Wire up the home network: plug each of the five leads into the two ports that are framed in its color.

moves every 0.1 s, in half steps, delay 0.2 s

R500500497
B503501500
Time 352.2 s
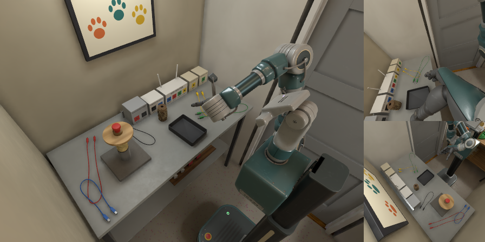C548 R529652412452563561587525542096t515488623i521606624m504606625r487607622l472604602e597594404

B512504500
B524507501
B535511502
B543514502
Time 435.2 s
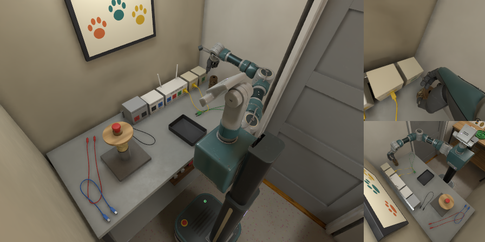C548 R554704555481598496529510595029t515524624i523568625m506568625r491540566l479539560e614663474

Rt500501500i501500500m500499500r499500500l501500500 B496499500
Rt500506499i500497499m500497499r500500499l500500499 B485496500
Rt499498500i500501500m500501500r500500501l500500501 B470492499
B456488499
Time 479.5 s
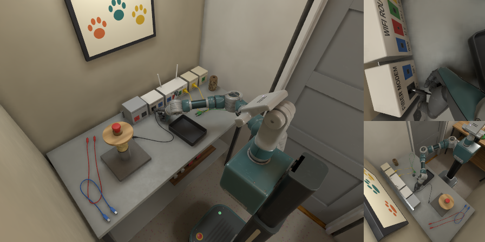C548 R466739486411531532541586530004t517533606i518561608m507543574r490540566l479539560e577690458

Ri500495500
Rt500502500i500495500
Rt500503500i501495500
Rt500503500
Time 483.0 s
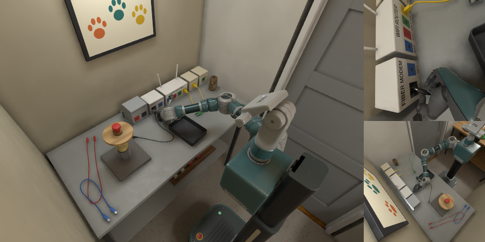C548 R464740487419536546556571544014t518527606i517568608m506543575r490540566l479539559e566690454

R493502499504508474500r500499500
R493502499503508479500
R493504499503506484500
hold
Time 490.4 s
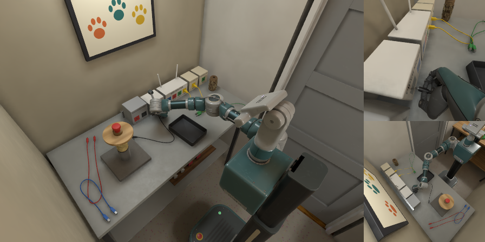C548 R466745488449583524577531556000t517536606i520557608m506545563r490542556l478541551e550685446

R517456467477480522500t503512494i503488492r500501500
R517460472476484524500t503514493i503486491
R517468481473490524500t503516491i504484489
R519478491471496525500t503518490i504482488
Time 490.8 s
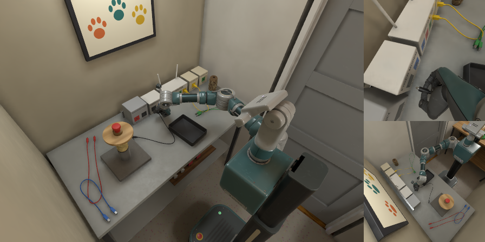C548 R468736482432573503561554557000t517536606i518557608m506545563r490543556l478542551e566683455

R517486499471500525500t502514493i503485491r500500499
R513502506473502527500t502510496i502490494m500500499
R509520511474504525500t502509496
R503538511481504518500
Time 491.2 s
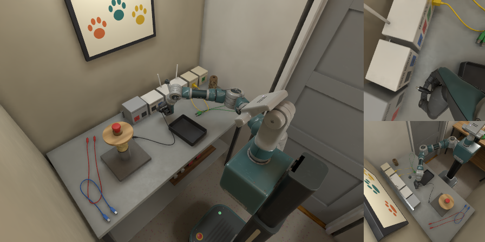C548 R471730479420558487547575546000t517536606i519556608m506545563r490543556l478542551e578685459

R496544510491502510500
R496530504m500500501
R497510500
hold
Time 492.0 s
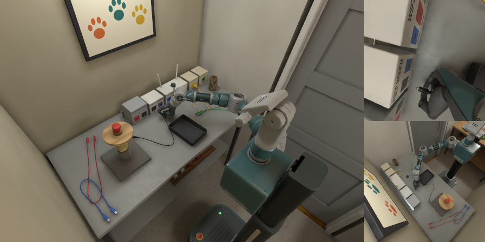C548 R471738482412544482536587534000t517535606i519557608m506545563r490543555l478542551e583693459

R484500512501504501500
R483500509501504501500
R485500511503504500500
R489500509
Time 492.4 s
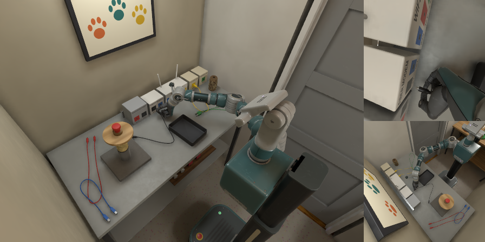C548 R468739485411544484537587534000t517535606i519556608m506545563r490543555l478542551e579693458

R490498505501502501500
R494498503
R496498502
R496498502
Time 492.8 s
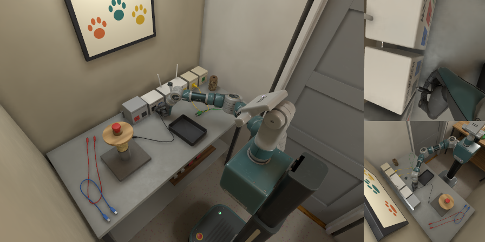C548 R465739487411544486537586534000t517535606i519556608m506545563r490543555l478542551e576693457

R494498503
hold
Rt503512495i503488492
Rt503514493i503486490
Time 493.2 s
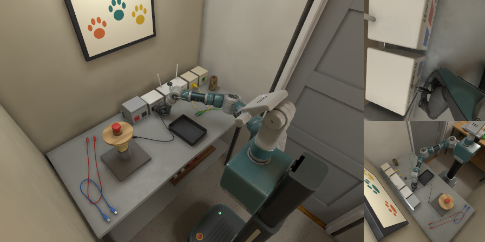C548 R464739488411543487537587534000t517535606i519557608m506545563r490543555l478542551e575693457

Rt504516492i504484489
Rt504519489i504481486
R497498500t504521487i505480484
R496498502500502500500
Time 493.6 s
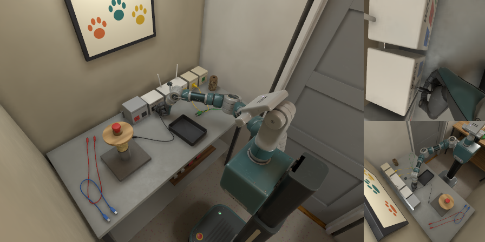C548 R464739488411543487537587534000t517536606i519556608m506545563r490543555l478542551e575693457

R497498503504512504500
R500498503509522508500i505480485
R503496506512528511500
R503496506512528511500
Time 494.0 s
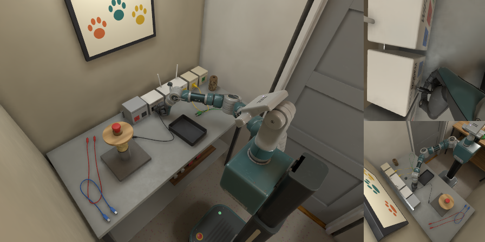C548 R464739489410542490537587534000t517536606i519557608m506545563r490543555l478542551e575693457

R503494506509518508500
hold
hold
R503494506504512504500
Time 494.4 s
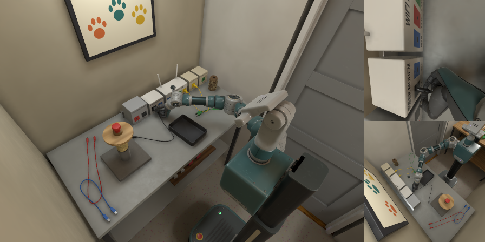C548 R464739489407536508537587534000t516536606i518557608m506545563r490543555l478542551e577695457

R502494507509524508500
R500494506512528511500t505522486i505479485
R503494506513528512500
R503494506513528512500
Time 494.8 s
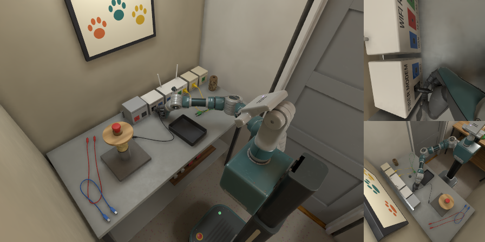C548 R463739490407533519537587533000t515536606i518557608m506545563r490543555l478542551e577695457

R503494506510526509500t506522485i505478483
R503492506503508503500
R502492504497490497500
R502492504496490496500
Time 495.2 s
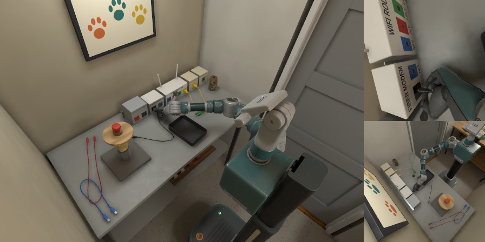C548 R463739490410524536537587534000t514536606i518557609m506545563r490543555l478542551e576698456

R502494504499496499500
hold
hold
R502492507497504497500
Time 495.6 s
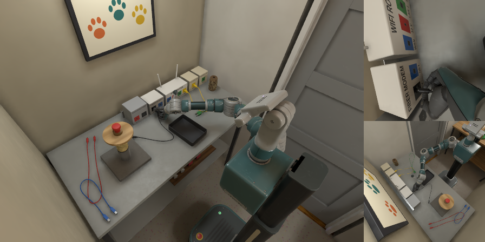C548 R463739490408527530537587533000t514536606i518557609m506545563r490543555l478542551e577697456

R502490507493508493500
R502488507492508490500
R502486507494508492500
R503488508496506496500
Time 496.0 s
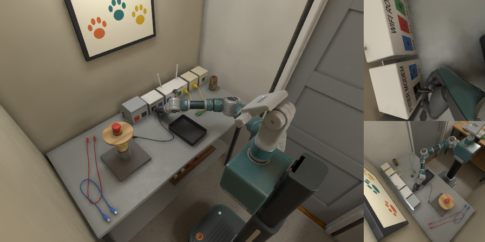C548 R463739490410531531540587529000t514536606i518557609m506545563r490543555l478542551e576697456

hold
hold
R502492507500496497500
R502492507497490494500
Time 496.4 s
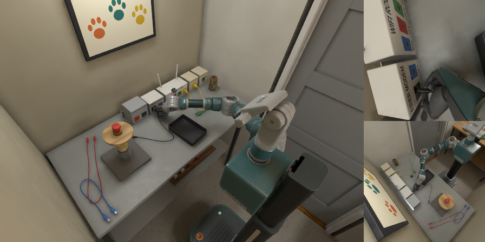C548 R463738490412535532544586525000t514536606i518557609m506545563r490543555l478542551e573695456

R502492507494486495500
R500494508494486495500
R500494506496492496500
hold
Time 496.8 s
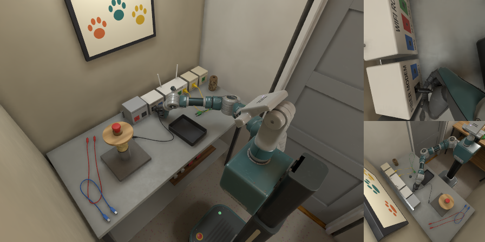C548 R464738490411539524545586526000t514536606i518557609m506545563r490543555l478542551e574694456

R500496506
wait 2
R498496509
R495494512
R492494515
R489494515
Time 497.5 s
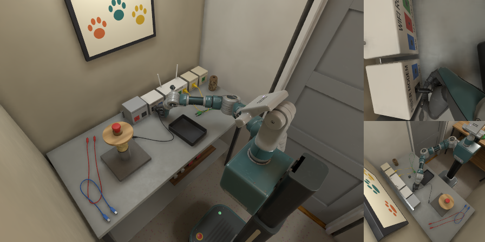C548 R464738490411541521545585526000t514536606i518557609m506545563r490543555l478542551e573694456

R492494512
R491494513
R488494516
R487494520
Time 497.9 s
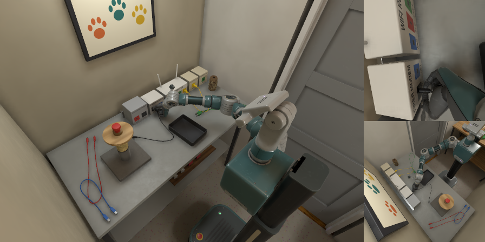C548 R463738491411541521546585525000t513536606i518557609m506545563r490543555l478542551e572694455

R485494522
R497502500500500500500
hold
hold
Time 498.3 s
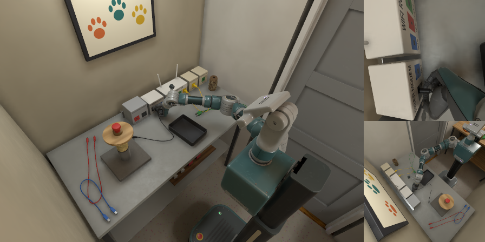C548 R463738491411542520546585525000t512537605i518558609m506546562r490543555l478542551e571694455

hold
hold
hold
R500500497
hold
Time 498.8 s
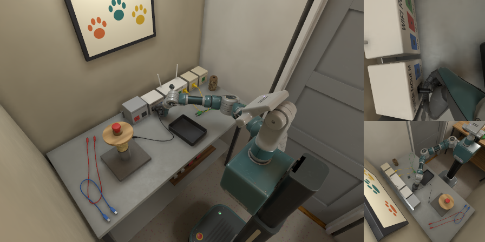C548 R463738491411541520546585525000t513536605i519557609m506545562r490543555l478542551e572694455

hold
hold
hold
R500498497
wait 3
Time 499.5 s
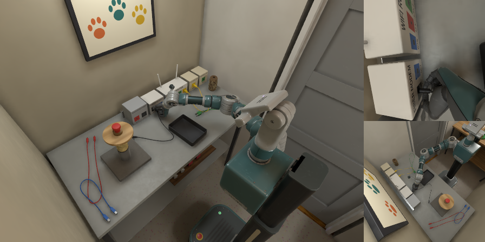C548 R463738491411542520546585525000t513536606i519557609m506545563r490543555l478542551e572693456

Rt507521487i505479484r500500501
R499500499t506512493i503488490m500499504r500499502l501499503
R499502501t505498499i500502497m500500507r500498505l501497505
Rt504491501i499510499m500499510r500498506l500498506
R499500501t503490502i499511500m500499509r500499506l500499504
Rt501491502m500500507r500499505
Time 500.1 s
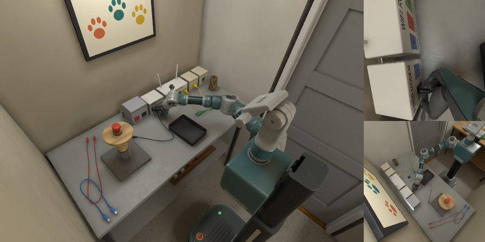C548 R463738491411541520546585525001t516535605i518558607m506545566r490541559l478540554e572694456

Rt500497500i499502500m500500505r500500505l501500502
Ri500499500m500501505r500500505
Rm499500505r500500506l500500502
Rl500500501
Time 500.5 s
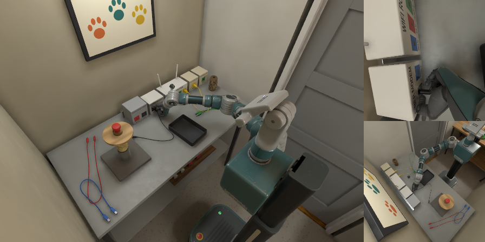C548 R463738492411542520546585525015t517526607i517568608m507543573r490540565l478540558e572693456

Rm499501504
hold
R503502494500496500500r500501501
R524494492497482500500
R542478489496470499500m500501501r499501500
R553450489496466499500m501500499r500500498
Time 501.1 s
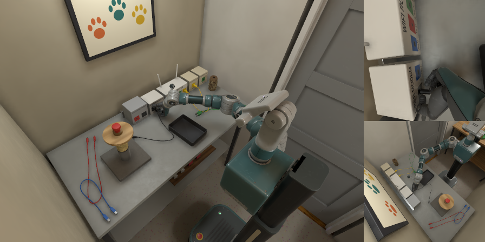C548 R464738492411542519546585525014t517526606i517567608m506543576r490540569l478540559e573693456

R546432482497464497500m501500498r500500498
R526432475503464494500m500500498r500500498
R506446470508466491500m500500498
R491466468512468489500r500500499
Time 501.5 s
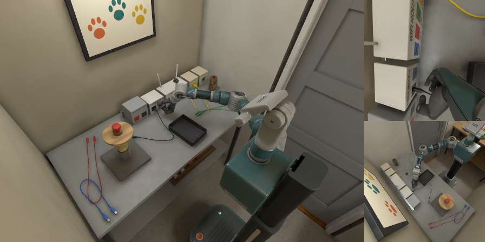C548 R473729489410543497540586533014t517526606i517567608m506544576r490540568l478540559e584690460

R484482467516470488500
R480494466521470489500
R477500463522472490500
R477502463521472492500
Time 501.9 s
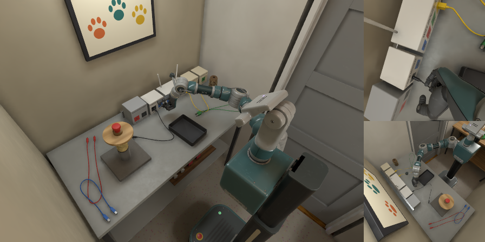C548 R472721482416551480537579549014t517526606i517567608m506544574r490540567l478540559e583685460

R474506463522472493500
R474508463524472495500
R475508462524472495500
R478508461525474496500
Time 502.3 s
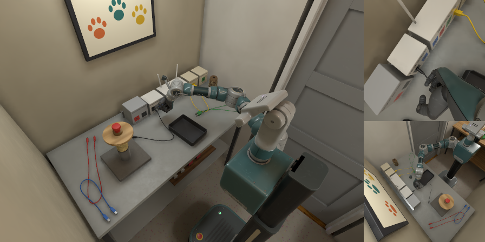C548 R468723474425560472529568567014t517526606i517567608m506544574r490540567l478540559e578683459

R480512460527474497500
R484512458525474499500
R492514455525474499500
R506518449528478499500
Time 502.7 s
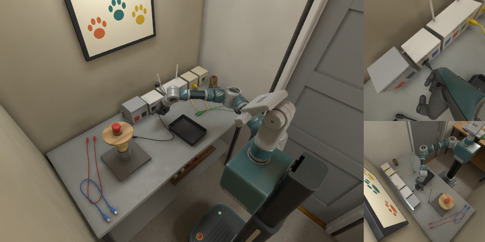C548 R463725467434568469516553583014t517526606i517567608m506544574r490540567l478540559e574683458

R513522444530478497500
R509520446528478496500
R492514455525476496500
R473506465524472495500
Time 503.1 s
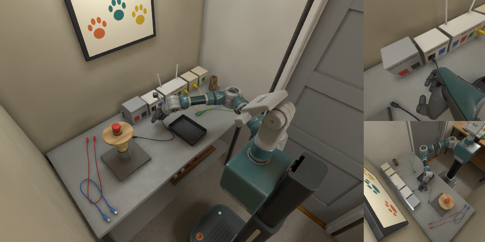C548 R463729458439574472502537593014t517526606i517567608m506544574r490540567l478540559e574683458

R455502472521470495500
R445498477518470495500
R441498482518470495500
R440500483518468498500
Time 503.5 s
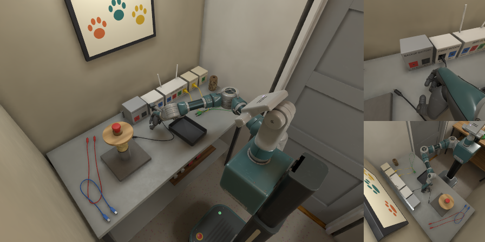C548 R459732449448582475482518597014t517526606i517567608m506544574r490540567l478540559e568683456

R441512482520468499500
R445530483518472501500
R454542485514478502500
R473548491509486502500
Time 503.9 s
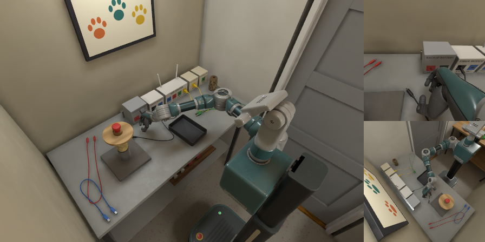C548 R446733446457587475460506591014t517526606i517567608m506544574r490540567l478540559e558681451

R488542495504494501500
R498524496
hold
R501498499500500500500
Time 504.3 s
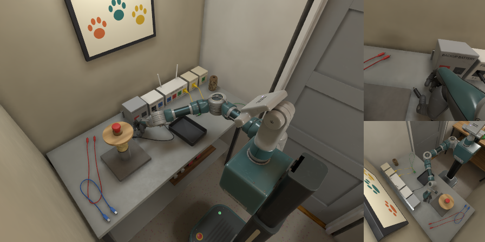C548 R440741444459588476449500586014t517526606i517567608m506544574r490540567l478540559e553686448

hold
hold
R500500497
hold
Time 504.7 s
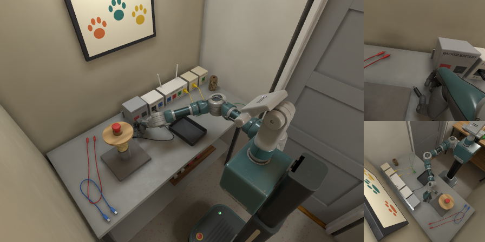C548 R440743444459588476449500586014t517526606i517567608m506544574r490540567l478540559e553687448

R498500496
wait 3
R498502496
R496504496
R493506493500498500500
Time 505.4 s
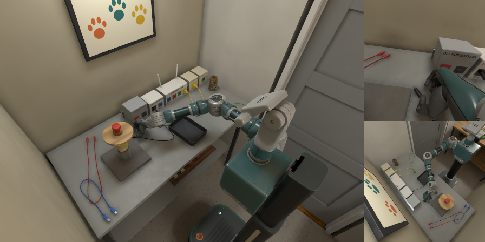C548 R439743444459588476449500586014t517526606i517567608m506544574r490540567l478540559e553687447

R491506495
R491506495500498500500
R491506495500498500500
R493506493
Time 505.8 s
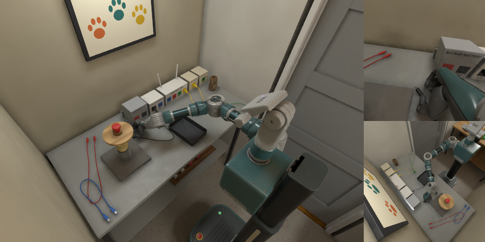C548 R438745443460588476448500586014t517526606i517567608m506544574r490540567l478540559e551687446

R491506495500498500500
R491506495
R491506495501498501500
R494506495
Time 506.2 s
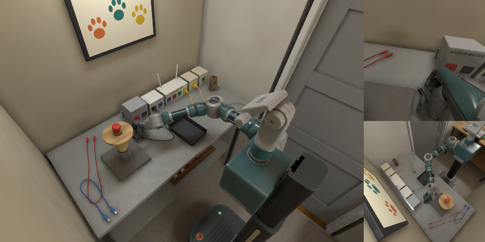C548 R436746443460588475447500585014t517526606i517567608m506544574r490540567l478540559e550688445

R495508493
R497510494
R497510494
R498510496
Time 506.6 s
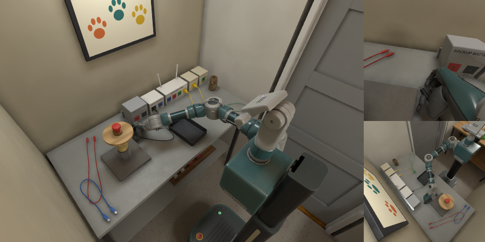C548 R434748442460588475446499584014t517526606i517567608m506544574r490540567l478540559e548689444

R498508496
R500498497
hold
hold
